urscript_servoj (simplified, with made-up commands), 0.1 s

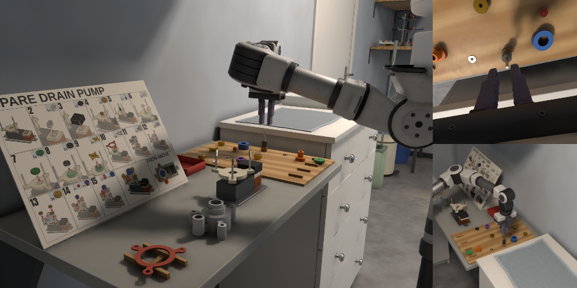R joints -2 106 87 95 74 92 14, 599 -384 116, 0 1 -100, 95 -30 0, 18. Torso joints 613. Base. Camera 419 858 363, 26 -93 -26, -96 -27 1
servoj([-0.0320, 1.8585, 1.5132, 1.6503, 1.2836, 1.6082, 0.2427])
rq_move(213)
set_torso([0.613])
set_base([0.000, 0.000, 0.0000])

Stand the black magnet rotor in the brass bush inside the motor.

servoj([-0.0369, 1.8499, 1.5207, 1.6633, 1.2957, 1.5927, 0.2387])
